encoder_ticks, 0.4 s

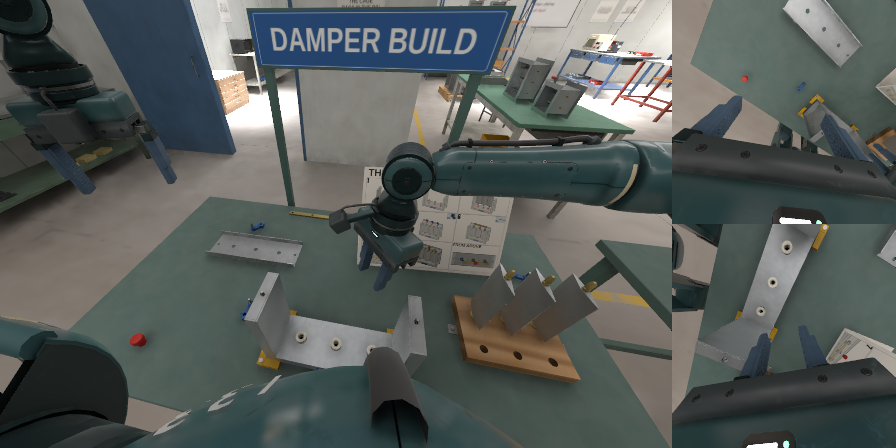R joints 101 21 -99 107 104 -77 -45, 370 -4 224, -9 11 -99, 78 63 0, 40. L joints 149 76 -124 106 109 -109 54, 361 407 384, 0 0 -100, 43 -90 0, 110. Torso joints 480. Base. Head 11 42. Camera 111 16 574, 73 14 -67, 19 -98 0
3192,2287,925,3268,3229,1176,1534,40,3739,2916,642,3250,3289,803,2662,110,480,0,0,2048,2171,2526

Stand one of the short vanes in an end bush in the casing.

3224,2435,947,3290,3249,1074,1223,40,3739,2914,643,3248,3290,802,2662,110,478,0,0,2048,2171,2525
